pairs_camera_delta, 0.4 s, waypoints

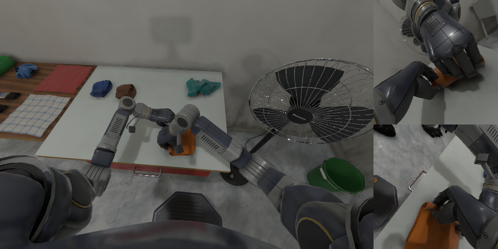R -74 104 646, 18 55 82, -98 4 19, 4, tips 16 40 123, 21 58 125, 4 59 125, -13 55 122, -27 56 109. L -70 17 702, 42 51 75, -91 20 38, 5, tips 17 -40 123, 21 -60 126, 4 -59 124, -13 -54 121, -28 -56 110. Base. Head 5 57. Camera 1431, 0 -54 -84

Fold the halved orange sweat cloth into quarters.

R: position x=-3 y=+3 z=+3 rotation rx=-0.1 ry=-1.4 rz=+0.9 grip=+10 thumb thumb_x=-1 thumb_y=-10 thumb_z=+1 index index_x=+0 index_y=+5 index_z=+0 middle middle_x=+0 middle_y=+4 middle_z=+0 ring ring_x=+1 ring_y=+9 ring_z=-1 little little_x=+0 little_y=+7 little_z=+0 | L: position x=-2 y=+1 z=+2 rotation rx=+0.2 ry=-6.0 rz=+3.4 grip=+7 thumb thumb_x=-2 thumb_y=+9 thumb_z=+2 index index_x=+0 index_y=-2 index_z=+0 middle middle_x=+0 middle_y=-4 middle_z=+1 ring ring_x=+0 ring_y=-9 ring_z=+0 little little_x=+1 little_y=-6 little_z=-1 | base forward=+0 left=+0 turn_left=+0.0 | head pan=-0.7 tilt=+0.0
